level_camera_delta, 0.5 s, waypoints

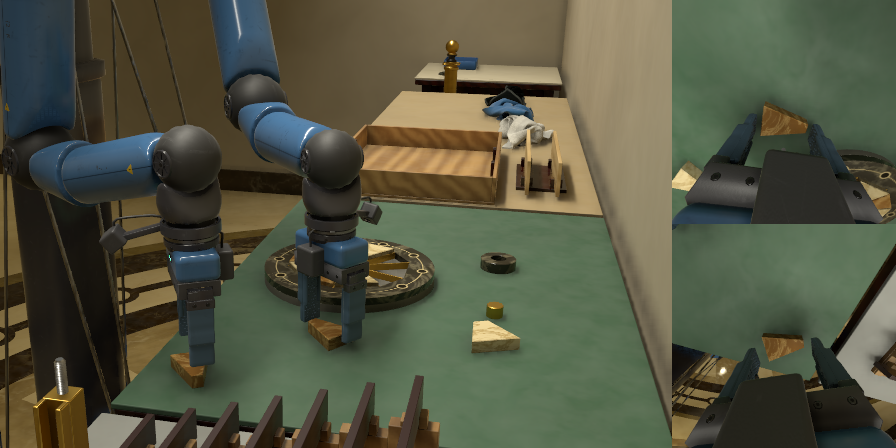R -164 438 888, 0 100 0, 31 0 -95, 75. L -3 463 998, 0 100 0, -66 0 75, 75. Base. Camera 487, 0 31 95, 100 -1 0

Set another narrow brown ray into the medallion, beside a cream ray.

R500501499 L500499500500500500473 B500500500
